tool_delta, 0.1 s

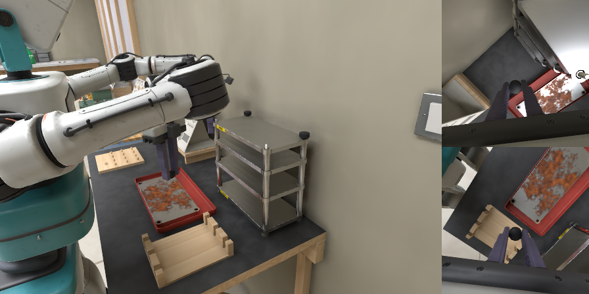R -170 370 707, -1 100 0, 54 0 84, 28. L -56 344 1027, 0 100 1, -6 1 -100, 28. Base. Camera 582, -2 38 92, 100 5 0

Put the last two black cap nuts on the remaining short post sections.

R464523468500499479472 L505509465499499451472 B500500500
